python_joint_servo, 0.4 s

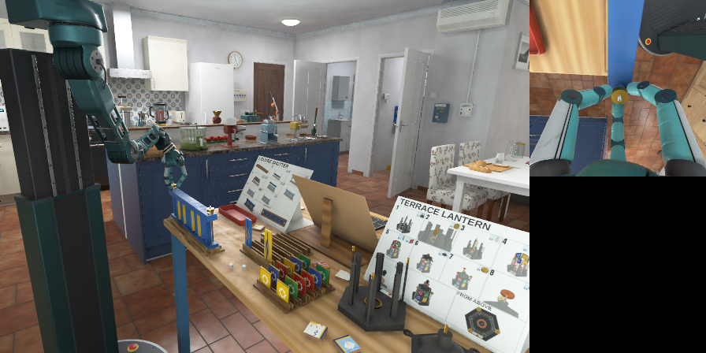R joints -111 25 79 -38 -91 -112, -23 452 177, -1 -1 -100, -80 -60 1, 25, tips 0 -19 152, 22 13 153, -16 9 152. Torso joints 837. Base. Camera 1009 -607 589, -45 86 -25, 88 47 2
arm.servo_j([-1.936, 0.442, 1.380, -0.657, -1.592, -1.948])
arm.gripper.move(0.025)
arm.move_thumb(0.000, -0.019, 0.152)
arm.move_index(0.022, 0.013, 0.153)
arm.move_middle(-0.016, 0.009, 0.152)
torso.move(0.837)
base.move(0.000, 0.000, 0.000)

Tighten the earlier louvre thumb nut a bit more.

arm.servo_j([-1.842, 0.309, 1.588, -0.228, -1.240, -2.803])
arm.gripper.move(0.031)
arm.move_thumb(0.000, -0.022, 0.151)
arm.move_index(0.024, 0.014, 0.153)
arm.move_middle(-0.018, 0.011, 0.151)
